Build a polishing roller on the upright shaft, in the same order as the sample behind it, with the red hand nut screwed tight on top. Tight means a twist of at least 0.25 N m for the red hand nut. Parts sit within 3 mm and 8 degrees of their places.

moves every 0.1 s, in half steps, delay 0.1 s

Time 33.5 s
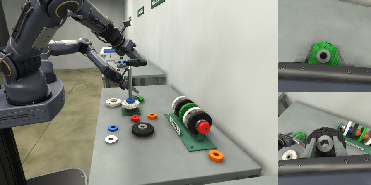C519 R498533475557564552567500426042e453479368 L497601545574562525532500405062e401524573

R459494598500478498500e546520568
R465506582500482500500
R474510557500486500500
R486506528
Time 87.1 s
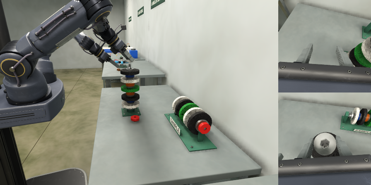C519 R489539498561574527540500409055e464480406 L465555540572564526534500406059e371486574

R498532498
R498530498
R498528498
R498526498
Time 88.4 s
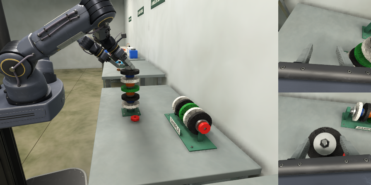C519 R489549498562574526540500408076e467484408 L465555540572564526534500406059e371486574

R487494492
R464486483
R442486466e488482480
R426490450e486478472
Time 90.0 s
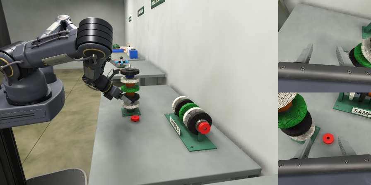C519 R484587465560567543558500419067e470506377 L465555540572564526534500406059e371486574

R551568523503490496500
R541548526502492498500
R527528522502496498500
hold
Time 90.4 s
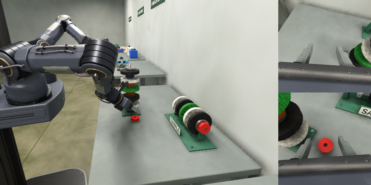C519 R495603470558565549564500423067e472520377 L465555540572564526534500406059e371486574

hold
hold
R500498500
R500508500
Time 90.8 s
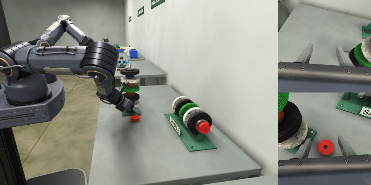C519 R496604470558565549564500423067e472522378 L465555540572564526534500406059e371486574

R500524500
R498534498
R498536500500502500500
R498534500
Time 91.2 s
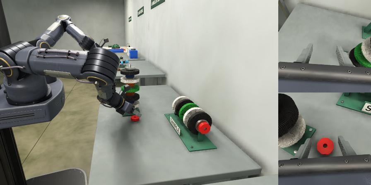C519 R496608470558565549564500423067e472526378 L465555540572564526534500406059e371486574

R500530498
R498522498
hold
hold
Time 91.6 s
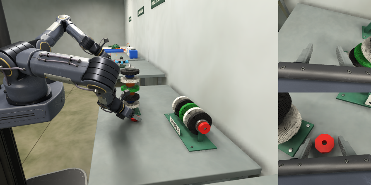C519 R496615470559565549564500423067e472533378 L465555540572564526534500406059e371486574

R498498500
R498498500500500500460
R498498500500500500460
R498498500500500498460
hold
R500500498500500500500
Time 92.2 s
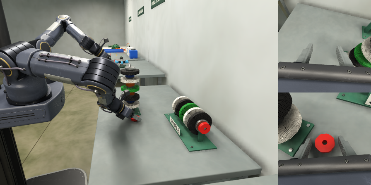C519 R496615471559564549564500423067e472533378 L465555540572564526534500406059e371486574

hold
hold
R498498500500500500460
R498498500500500500460
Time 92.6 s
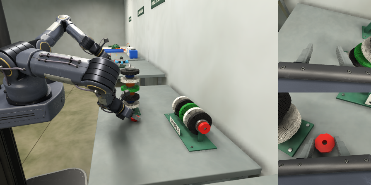C519 R496615470559565549564500423050e472533378 L465555540572564526534500406059e371486574

R498498500500500500490
R498482500500500500490
R498456500500500500490
R498428500
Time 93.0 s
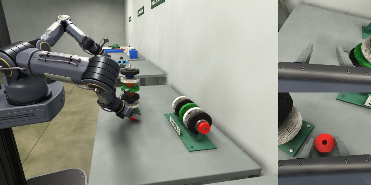C519 R496613470559565548564500423049e472532378 L465555540572564526534500406059e371486574

R498406498
R501390496
R501390494
R501390494
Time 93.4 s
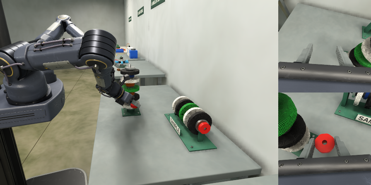C519 R496593470559565548564500423049e472514377 L465555540572564526534500406059e371486574

R501388494
R499390492
R499390492
R501390492
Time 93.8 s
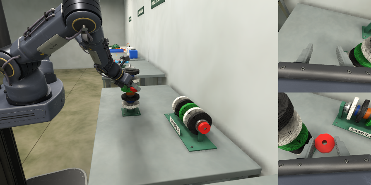C519 R497569468559565548564500423049e463489376 L465555540572564526534500406059e371486574

R503390492
R500394502
R496396516
R486410543500498500500
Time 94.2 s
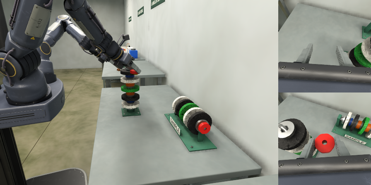C519 R497546468559565548564500423049e445465378 L465555540572564526534500406059e371486574

R479436572500494500500
R474470591500492500500
R470496603502492500500
R472510593502494500500
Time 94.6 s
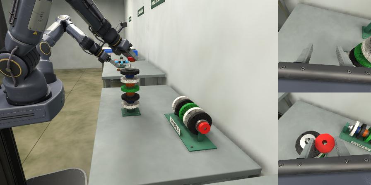C519 R493535485557565551567500426049e441458386 L465555540572564526534500406059e371486574

R477512572500496498500
R484506544500496498500
R491502519
hold
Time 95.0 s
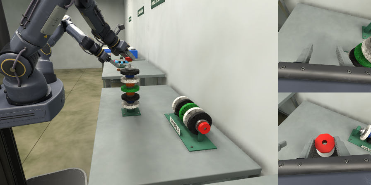C519 R489537499555564553569500428049e450463398 L465555540572564526534500406059e371486574

hold
hold
R499508496 L508494497495496505505
R499518496 L521486495490492513500
R501520496e518516502 L532480490487488521500
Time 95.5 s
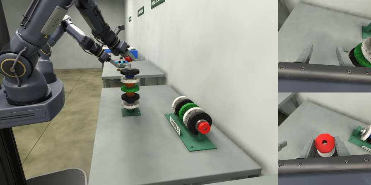C519 R489537499555564553569500428049e450464398 L465554540571566526535499406059e372485574

R500516498 L536476487484486526500
R498516498 L538474485482486528500
R498514498500502500500 L536474485482486528500
R498508498500512500500 L536474485482486528500
